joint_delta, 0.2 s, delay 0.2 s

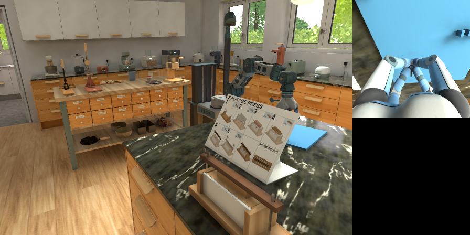R joints -1 7 36 70 -1 68 -57, 722 -46 74, 11 -1 -99, 62 79 7, 13, tips 0 -15 157, 16 0 157, 0 18 157, -16 0 157. Torso joints 585. Base. Camera 1530 -1168 553, -84 44 -32, 47 88 -3

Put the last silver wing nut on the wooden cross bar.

R506569247821506314539487t500511494i484500491m500483491r517500490 B500500500
